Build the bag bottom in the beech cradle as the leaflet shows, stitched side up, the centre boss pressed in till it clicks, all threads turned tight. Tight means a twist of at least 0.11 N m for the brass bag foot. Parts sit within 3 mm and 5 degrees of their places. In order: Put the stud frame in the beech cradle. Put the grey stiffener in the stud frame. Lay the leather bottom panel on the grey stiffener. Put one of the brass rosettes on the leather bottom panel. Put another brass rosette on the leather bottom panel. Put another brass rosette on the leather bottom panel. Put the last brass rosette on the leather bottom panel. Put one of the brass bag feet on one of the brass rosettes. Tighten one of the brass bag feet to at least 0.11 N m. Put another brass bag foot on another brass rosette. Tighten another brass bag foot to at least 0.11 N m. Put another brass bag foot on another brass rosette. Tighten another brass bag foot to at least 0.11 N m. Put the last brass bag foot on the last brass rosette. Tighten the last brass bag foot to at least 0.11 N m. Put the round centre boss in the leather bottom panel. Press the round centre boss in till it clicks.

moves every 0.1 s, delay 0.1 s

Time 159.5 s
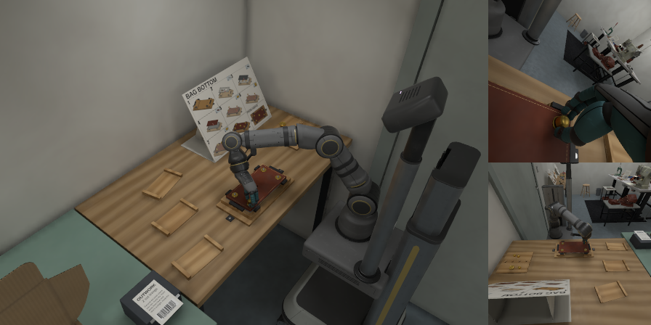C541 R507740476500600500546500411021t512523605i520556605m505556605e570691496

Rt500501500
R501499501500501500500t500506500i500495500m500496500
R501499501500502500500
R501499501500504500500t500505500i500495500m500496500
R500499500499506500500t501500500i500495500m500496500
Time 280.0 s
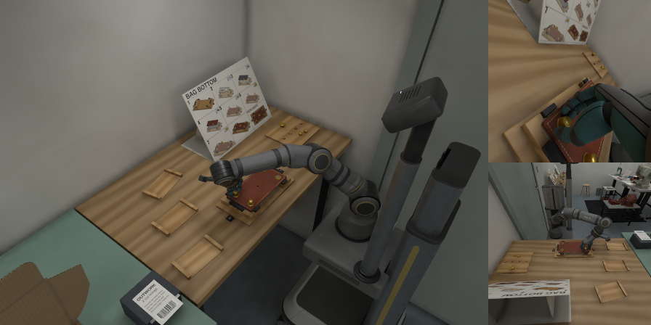C541 R493740486500600501542499591021t513523604i520556605m505557605e559699485

hold
R504499500498492500500
R507499499497482500500
R507498499498466501500
R505498500499454501500
R502499500500450501500
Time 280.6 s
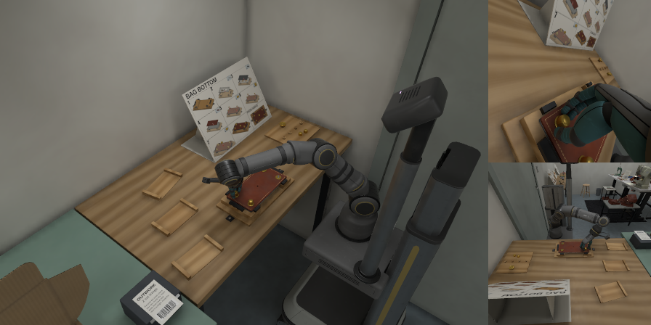C541 R495740486500600499526501597021t513523604i520556605m505556605e564694486

R502499500500452501500
R501499500500455500500
R501499501500459501500
R501499501500471501500
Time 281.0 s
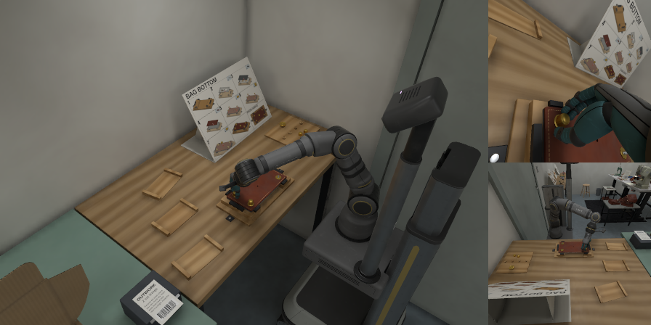C541 R495740485500600499472501596021t513523604i520556605m505556605e579685488

hold
hold
hold
hold
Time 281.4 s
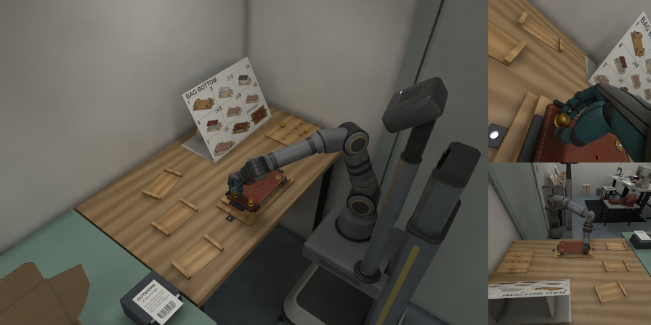C541 R495740485500600499448501586022t513523604i520557605m505556605e586682488

R499500502
R498500503500500499500
R498500503501500499500
R498500503
hold
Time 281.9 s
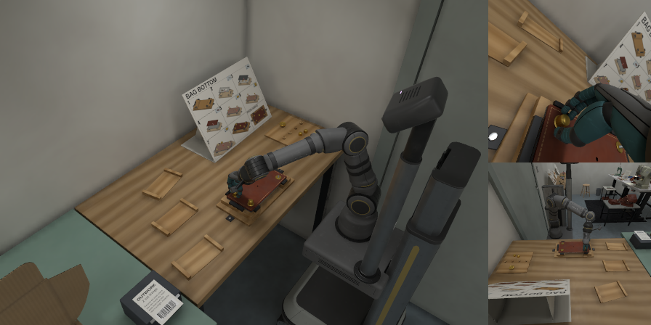C541 R495740486500600499448501586022t513523604i520557605m505556605e585682488

hold
hold
R500499501500501500500t500502500i500498500m500498500
Rt500504500i500496500m500496500
R500499501500502500500t500504500i500496500m500496500
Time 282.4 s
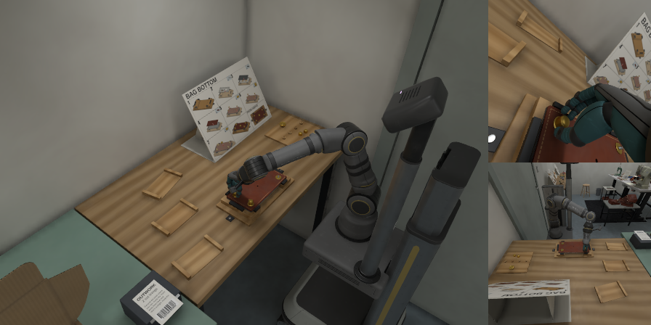C541 R494740486500600500449500586020t513523604i520556605m505556605e584682488

R500500501500503500500t500504500i500495500m500496500
R500500501500504500500t500499500i500495500m500496500
R500500501500506500500i500495500m500496500
R500499501500509500500i499500500m500495500
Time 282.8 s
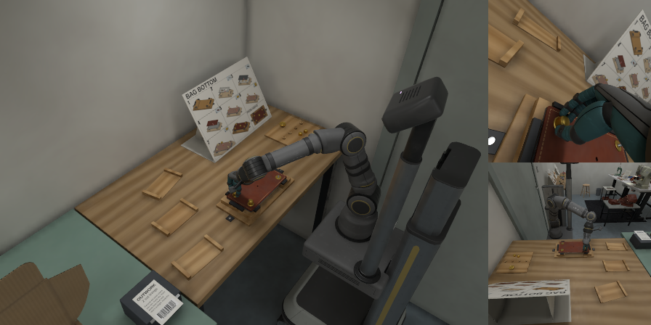C541 R494740486500600500452500588013t513525605i520551605m505551605e584682488

R501500501500513500500t500507499i499498499m500498499
R500500501500519500500t501517495i498493497m500495497
R501500501500526500500t502523492i498489496m499491495
R500500501500531500500t502517494i499491497m499493496e470516501
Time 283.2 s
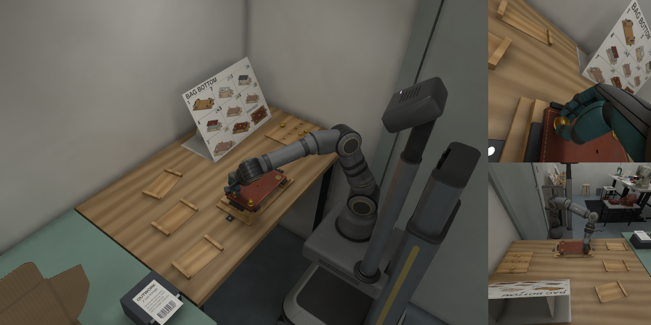C541 R494740486500600500463500593011t512526604i520550605m505550605e580684488

R501499501500534500500t504517494m499492496
R501499501500535500500
R501499501500533500500i498492497
R500500501500523500500
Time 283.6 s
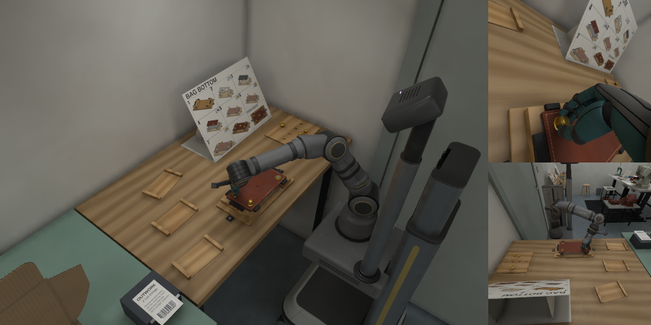C541 R494740486500600500504500600008t510528604i521549605m504549604e571689488

R500499501500513500500t507516494i497491496
Rt508518494i497489496m500492497
Rt509521492i497488495m500491496
Rt510523490i497487494m500490495
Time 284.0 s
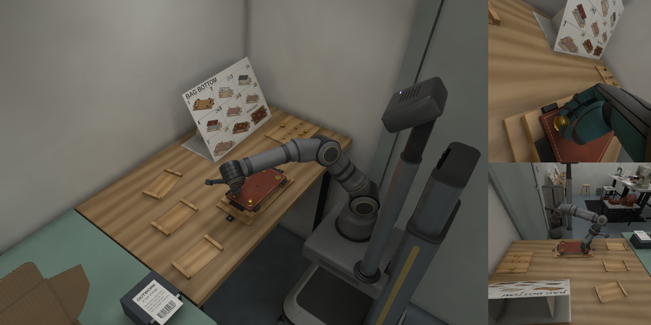C541 R494740486500600500519500598007t508529603i521549605m504548604e566693487

hold
Rt511522490
R501499501500500500500
hold
hold
Rt512522490i496486494
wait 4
R500499502t513523490i496485494m500491496
hold
hold
Rt514523490i495484493
hold
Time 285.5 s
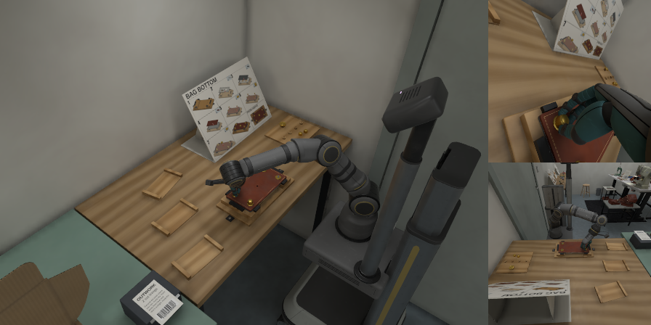C541 R494740486500600500519500598006t509529603i522548605m504547604e566693487

hold
Rt513524489i491484492m500494497
R500500501500500500500
hold
hold
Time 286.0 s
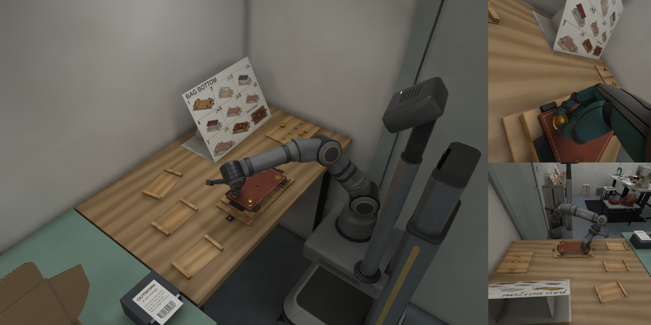C541 R495740486500600500519500598005t511529604i524548605m504545604e566693487

hold
Rt514524488
hold
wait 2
Rt508524489m501495497
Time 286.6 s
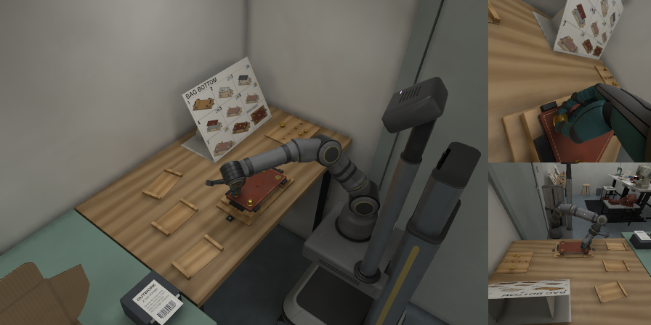C541 R495740486500600500519500598006t516529604i524548605m504545604e566693487

Rt503519492i493485493m500496498
Rt501507498i497494498m500499499
Rt499500500i501500500m499500500
Rt500499500i501500500m500501500
Rt500499500i500502500m500502500
Rt501499500i500502500m500503500
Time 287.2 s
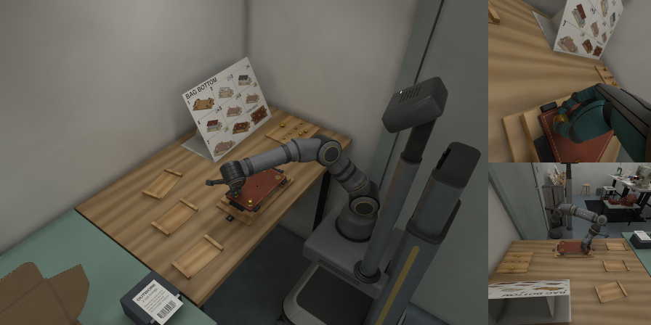C541 R495740486500600500519500598008t518527604i524549605m504546604e566693487

Rt500496499i500506499m500506500
Rt497495500i498505500m501507501
Rt495496500i497504500m501506501
Rt495499500
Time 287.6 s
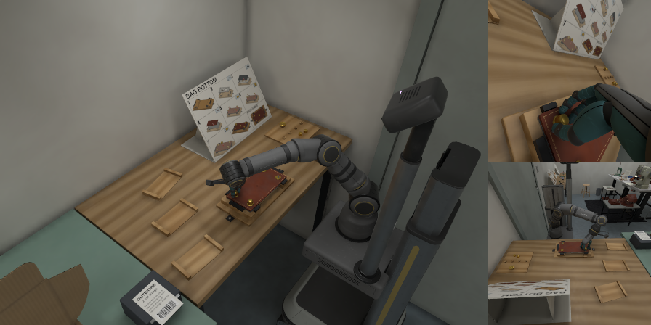C541 R495741486500600500519500598017t518523604i524554605m504552604e566693487

Rt497501501i498500501
Ri498500500
Ri499500500
hold
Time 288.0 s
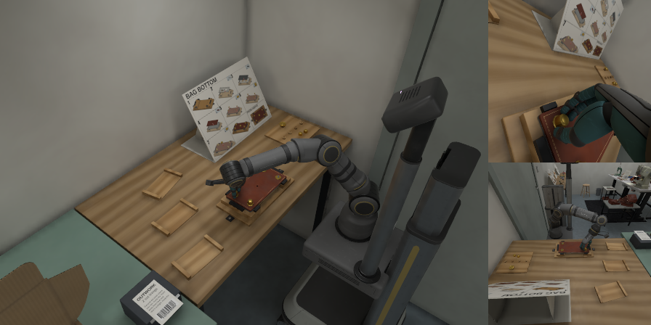C541 R495741486500600500519500598020t513522605i520556605m505555605e566693487

Rt499500500
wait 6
R500499501500492500500
R499499502500483500500
R498499502499467500500
R499499502499455500500
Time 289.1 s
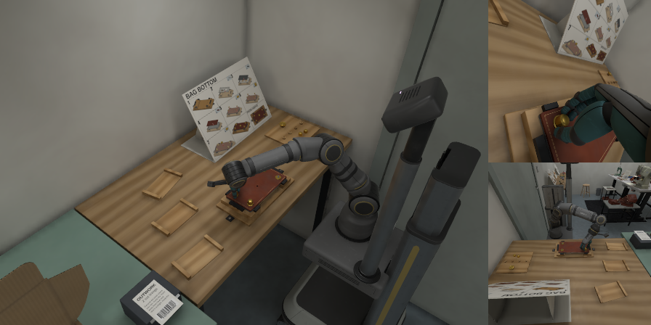C541 R494741486500600500508500600020t513523605i520556605m505555605e567691487

R500499502500450500500
R501498501500452501500
R501499500500456501500
R501499501500460501500
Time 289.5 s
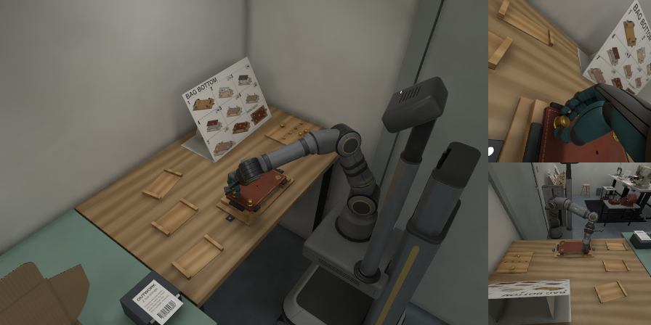C541 R494741487501600500462500592020t513523605i520556605m505555605e580684489

R501499501500472500500
hold
hold
hold
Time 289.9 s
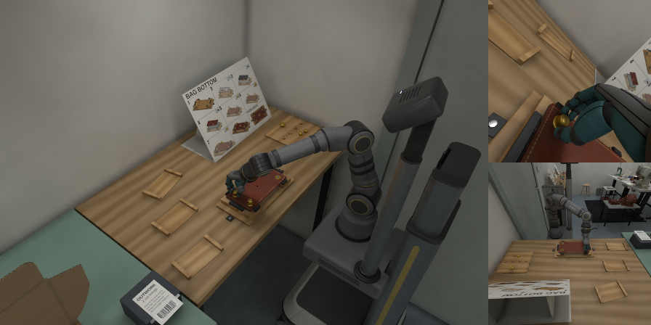C541 R494740487501600500431500573020t513523605i520556605m505555605e589680488

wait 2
Rt500506500i500495500m501496501
R499500501500502501500
R499500501500503501500t500506500i500495500m500496500
R499500501500505501500t500501500i500494500m500494500
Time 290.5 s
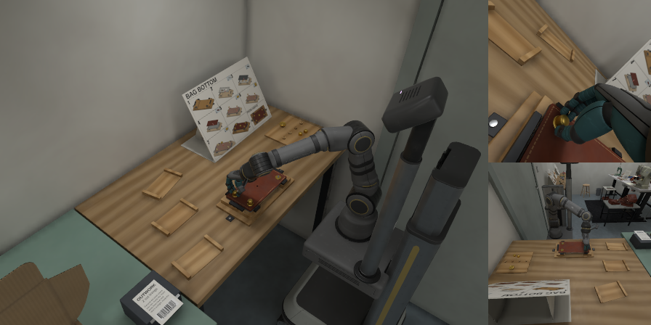C541 R494740487501600500431500572016t513525605i520554605m505554605e589680488

R500499501499509500500t500501499m500499500
R500500501500514500500t501508498i499498499m500498499
R500500500500525500500t502518494i498495497m499494496
R500500501500536500500t503524491i498492496m499491495
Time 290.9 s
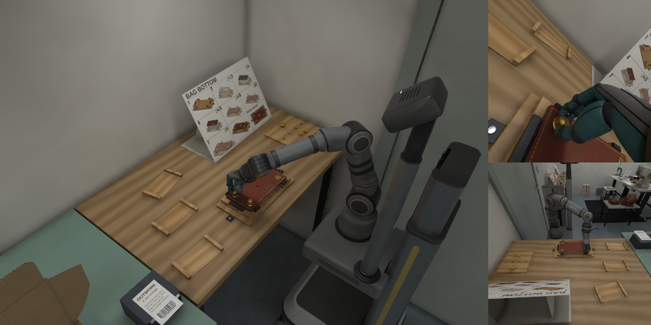C541 R494740487500600500438500578012t512525605i521550606m506551606e588681488

R500500501500543500500t503519493i498492497m499493496
R500499502500545500500t504519493i498492497m500492496
R500499502500545500500t506521492i498491497m500491496
R501499502500545499500t509523491i498490496m500489495
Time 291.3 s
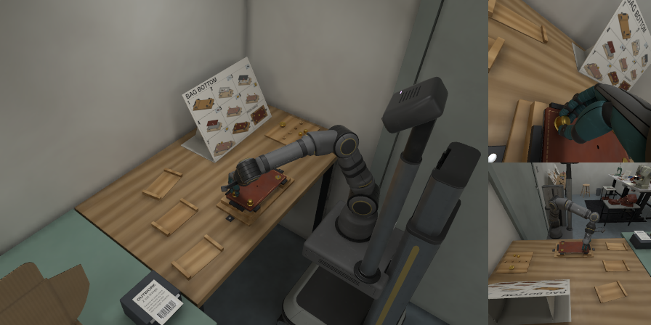C541 R494740486500600499470500595008t509529604i520549605m505550605e577686488

R501500502500545499500e460530494
R500500501500543499500t512523491
R500500501500531500500
R500499501500518500500
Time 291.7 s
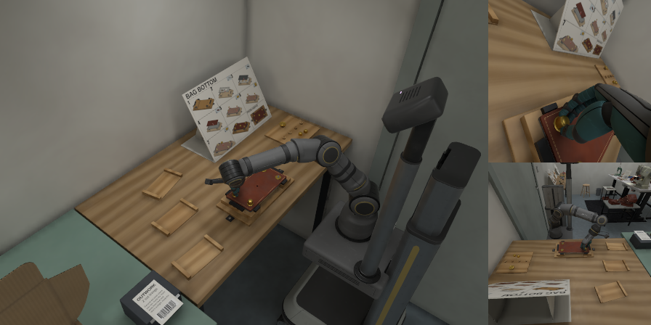C541 R494740486500600499526501596006t506530604i521548605m506549605e564694486

R500499502500507500500t515522491
R500499502
Rt516522491i496490496
hold
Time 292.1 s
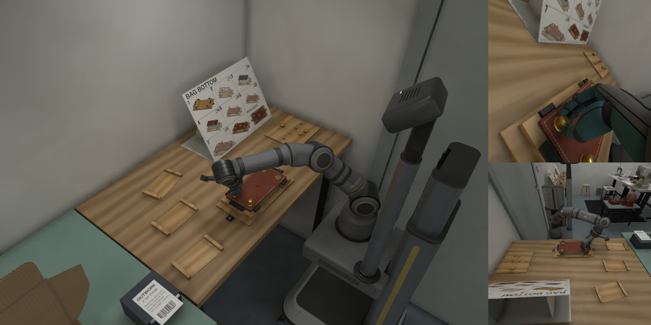C541 R494741486500600500541500591005t505531603i521548605m506549604e561698485

Rt509511497i498495498m499495498
Rt500501500i501499500m500501500
Rt500499500i501499500
Rt500499499i501500499m501503500
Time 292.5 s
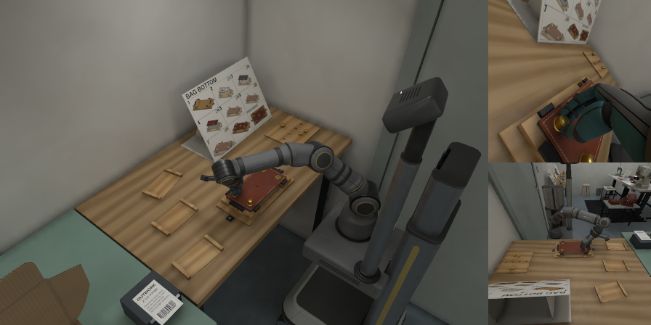C541 R494740486500600500541500591007t504530604i521550605m506549604e561698485

Rt501498500i500501499m500503500
Rt501498500i500503500m500503500
Rt505491500i500509500m500509500
Rt508489501m500508501
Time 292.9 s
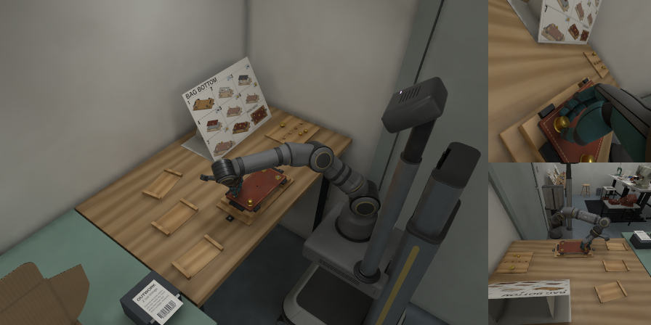C541 R494740487500600500541500591013t504527603i521552605m506552604e560698485

Rt509490501i499506501
Rt505496501i499503501
Rt502500500
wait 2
Rt500501500
R500496501
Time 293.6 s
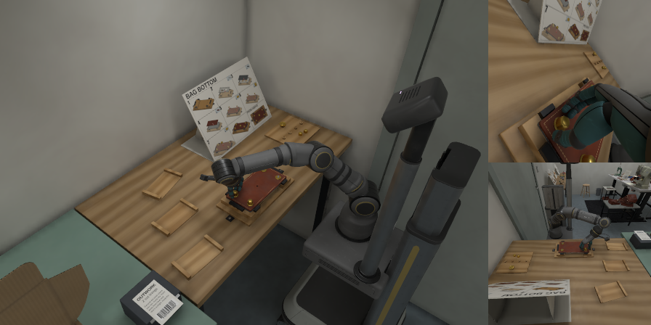C541 R494740487500600500541500591030t513518604i520560606m506560605e560698485

R500490501
R503484505500499500500
R509481512500496500500
R517481524500493500500
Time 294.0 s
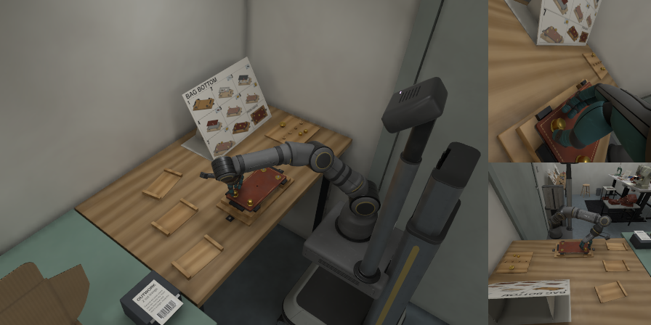C541 R494737487500600500540500591029t513518604i520560606m506560605e561698485

R526486538500488500500
R534491549500485500500
R539496557500483500500
R542499559500483500500
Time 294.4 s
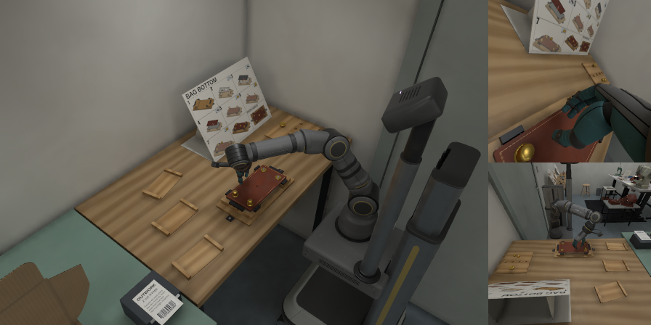C541 R502733499500600500528500596029t513518604i520560606m506560605e572689489

R542500560500483500500
R542500560500483500500
R542500560500482500500
R542501561500482500500
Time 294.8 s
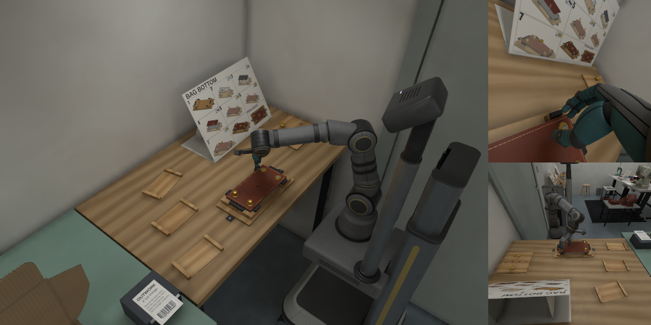C541 R516733519500600499508501600029t513518604i520560606m506560605e592680488

R542501561501482500500
R542501561501482500500
R542500560501482500500
R542500560500482500500
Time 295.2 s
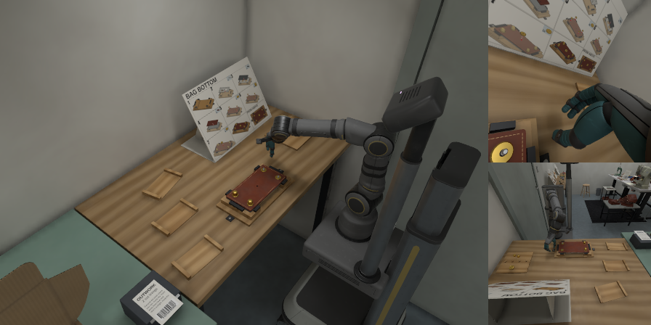C541 R529734538500600499488501599029t513518604i520560606m506560605e605678481

R542500560500482500500
R541501561501482500500
R541502560501482500500
R542505560501482500500
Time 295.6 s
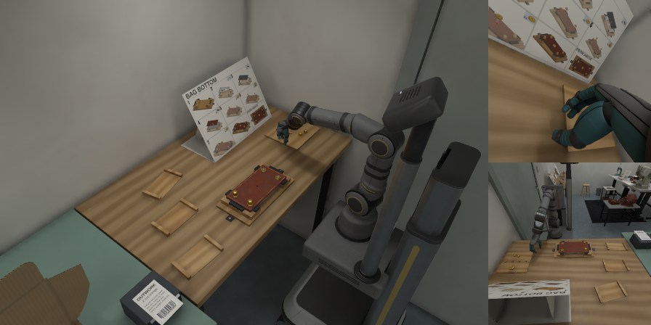C541 R543734558500600499468501595029t513518604i520560606m506560605e610678480

R542509560501482500500
R540513558501482500500
R537518554501483500500
R531518545501486500500
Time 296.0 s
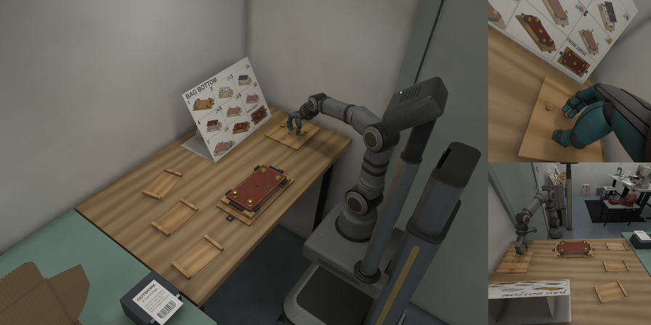C541 R556737577499600499449501586029t513518604i520560606m506560605e608678486

R523515534501489500500
R514510521501493500500
R507505511
hold
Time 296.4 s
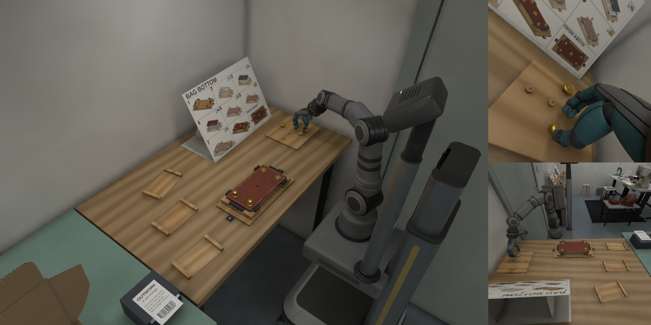C541 R563742588499600499439500580029t513518604i520560606m506560605e603679495

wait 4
R499500500
R499501500
hold
R499501500
R499500500
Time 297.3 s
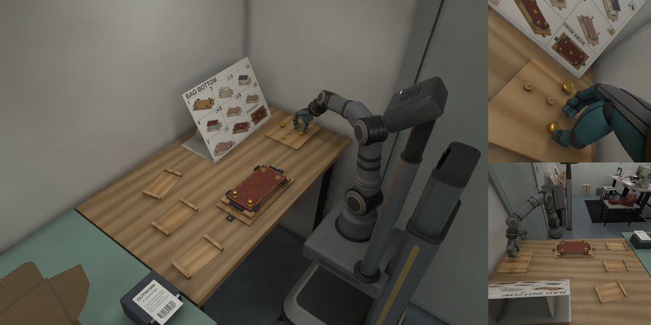C541 R564742588499600500439500579029t513518604i520560606m506560605e603679496

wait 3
R500503500
R501507500500500499500
R501512500
R501515501
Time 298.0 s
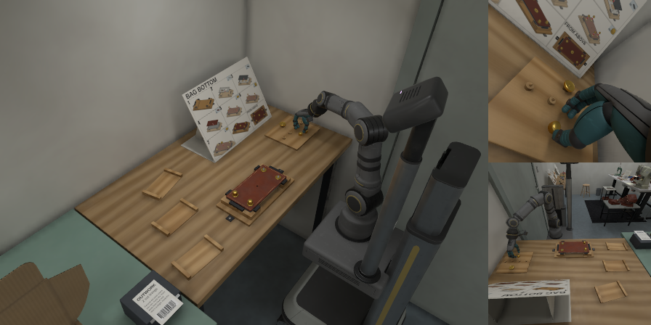C541 R564744588500600500439500579029t513518604i520560606m506560605e602679496

R501515501
R501512501
R500508500
hold
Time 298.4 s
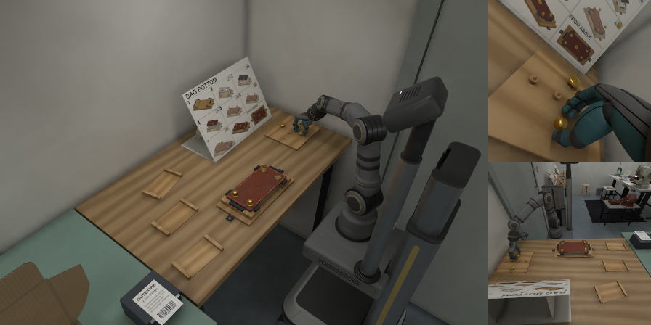C541 R564748588500600500439501579029t513518604i520560606m506560605e602679497

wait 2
Rt500505500i500494500m499495500
hold
Ri500494500m500495500
Rt500504500i500493500m500495500
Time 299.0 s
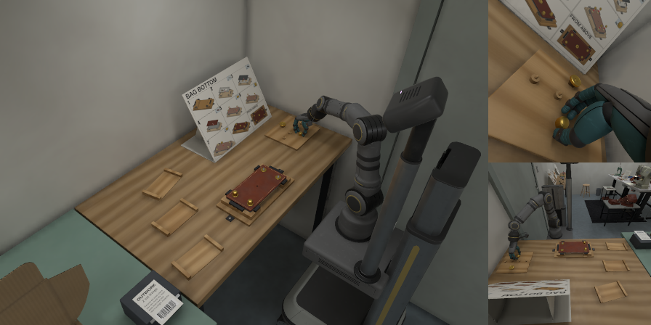C541 R564748588500600500439500579023t513522604i520557606m505556605e602679497

Rt500504500i500493500m500495500
Ri500492499m500495500
Rt500504500i499492499m500495500
Rt500499500i499497499
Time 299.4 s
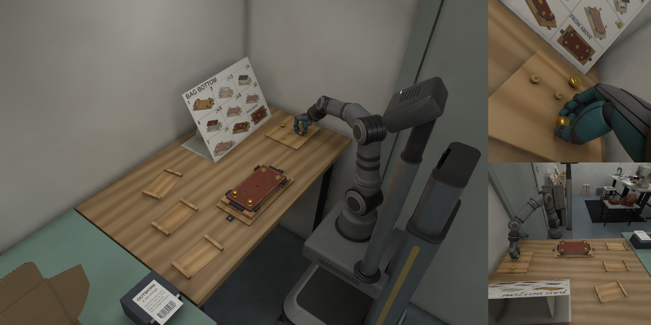C541 R564748588500600500439500579013t513525605i521551606m505551606e602679497

Rt500505499i499497499m500499499
Rt501509497i499496498m500498498
Rt501513496i499495498m500497498
Ri499494498m500496498
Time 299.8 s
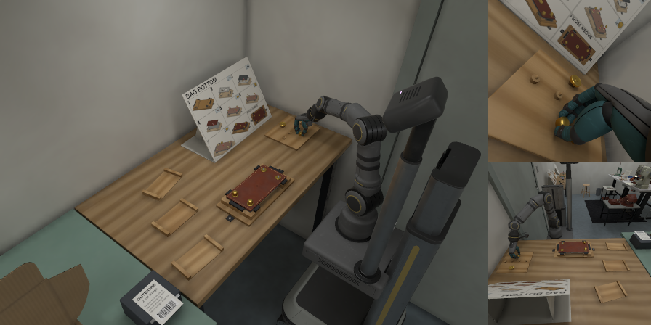C541 R564749588500600500439500579011t513525605i520549606m505549605e602679497

Ri499493498m500495498
hold
hold
R500496500
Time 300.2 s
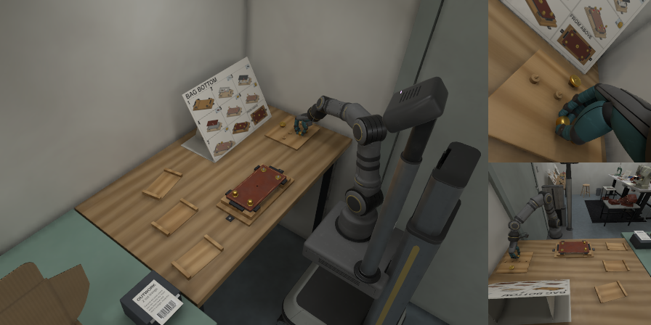C541 R564749588500600500439500579010t513527604i521548606m506550605e602679497

R500491500500499500500
R499485497500496500500
R497481493500492500500
R494478485500487500500
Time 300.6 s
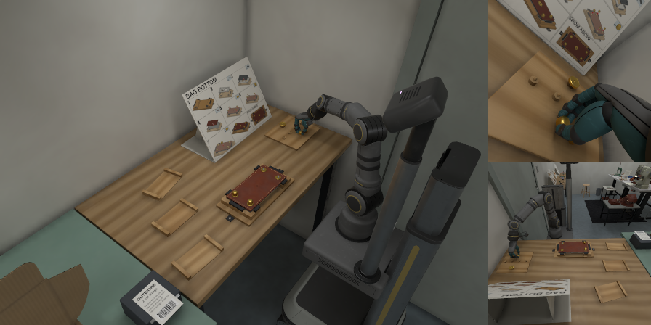C541 R564747588500600500439500579010t513527604i521548606m506550605e602679496

R491476478500482500500
R488480469500478500500
R485485463500476500500
R484491459500475500500
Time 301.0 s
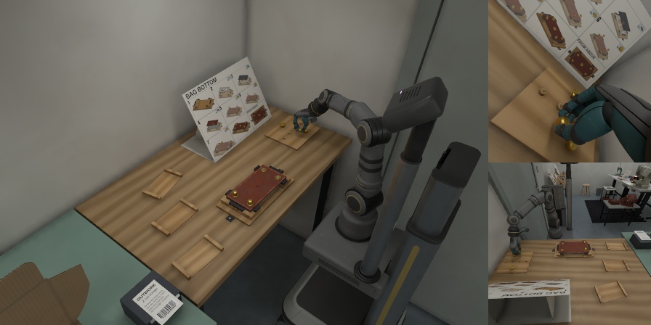C541 R561739581500600500425500566010t513527604i521548606m506550605e605678493

R484493458499475500500
R484494458499475500500
R483495458499476500500
R483495457499475500500
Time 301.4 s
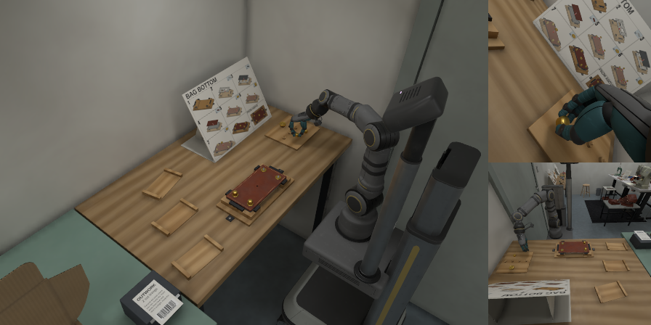C541 R556736568500600500410500543010t513527604i521548606m506550605e608678487

R483495457499476500500
R483495457499475500500
R483495457499475500500
R483495457499475500500
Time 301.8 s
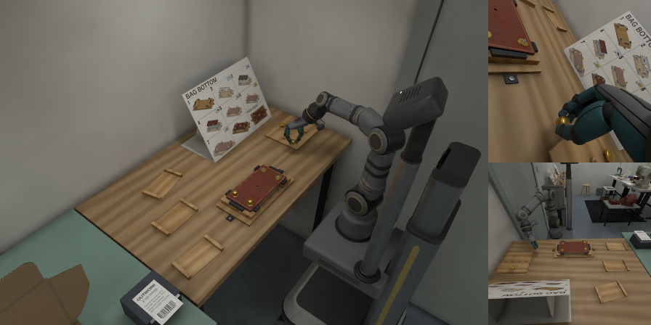C541 R552735555501600500402500520010t513527604i521548606m506550605e611678483

R484496457499475500500
R484497457500475500500
R484497458500475500500t502510497
R483497458499476501500
